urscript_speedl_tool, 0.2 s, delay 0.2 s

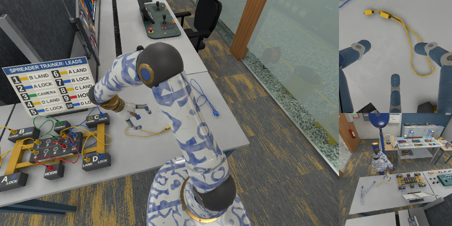R -143 632 420, 43 88 19, -81 47 -35, 76, tips 0 -52 147, 37 21 147, -38 22 147. Base. Camera 1585, 0 81 58, 100 0 0

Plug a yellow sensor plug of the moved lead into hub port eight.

speedl(in_tool([0.044, -0.077, 0.029, 0.45, -0.03, -0.04]), a=5)
rq_move(181)
set_thumb([0.000, 0.042, 0.000])
set_index([-0.034, -0.018, 0.000])
set_middle([0.030, -0.017, 0.000])
set_base([0.000, 0.000, 0.00])
